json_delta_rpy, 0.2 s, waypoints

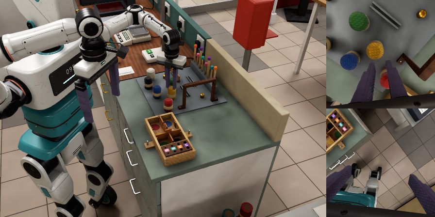R 410 -158 422, 0 0 -100, 0 -100 0, 128. L 371 402 113, 1 -1 -100, 100 4 0, 24. Base. Camera 905 -733 1024, -35 68 -64, 89 45 -1

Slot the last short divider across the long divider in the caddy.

{"right": {"position": {"x": 0.2, "y": 0.0, "z": 0.0}, "rotation": {"roll": -0.1, "pitch": 0.0, "yaw": 0.0}}, "left": {"position": {"x": -22.9, "y": 43.2, "z": -1.0}, "rotation": {"roll": 0.7, "pitch": 0.2, "yaw": 9.0}}}
